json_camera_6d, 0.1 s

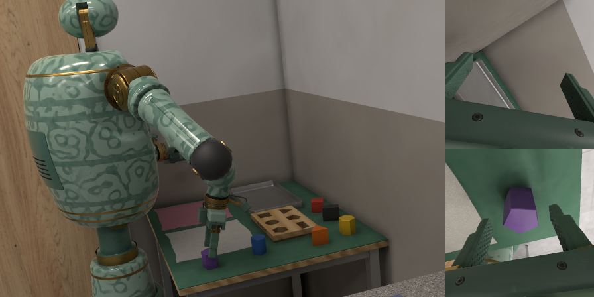R -35 278 1517, -12 98 18, 17 20 -96, 71. L -105 -9 2029, 89 -16 42, 25 -59 -77, 110. Base. Camera 656, -12 -97 -22
{"right": {"position": [-0.035, 0.278, 1.517], "rotation": [0.977, 0.089, 0.194, 0.173, 0.200, -0.964], "gripper": 0.071}, "left": {"position": [-0.105, -0.009, 2.029], "rotation": [-0.372, -0.789, 0.489, 0.251, -0.593, -0.765], "gripper": 0.110}, "base": [0.000, 0.000, 0.000]}

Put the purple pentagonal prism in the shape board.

{"right": {"position": [-0.037, 0.294, 1.520], "rotation": [0.977, 0.087, 0.194, 0.174, 0.200, -0.964], "gripper": 0.071}, "left": {"position": [-0.105, -0.009, 2.029], "rotation": [-0.372, -0.789, 0.488, 0.251, -0.592, -0.766], "gripper": 0.110}, "base": [0.000, 0.000, 0.000]}
